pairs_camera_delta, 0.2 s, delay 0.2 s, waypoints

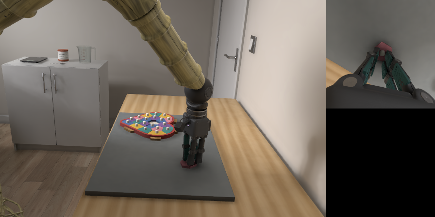R 97 160 966, -5 94 33, -40 -32 86, 19. Base. Camera 1310, 4 -94 -33

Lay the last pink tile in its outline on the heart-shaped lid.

position x=+0 y=-1 z=+0 rotation rx=+0.1 ry=-0.7 rz=-0.4 grip=-17 | base forward=+0 left=+0 turn_left=+0.0
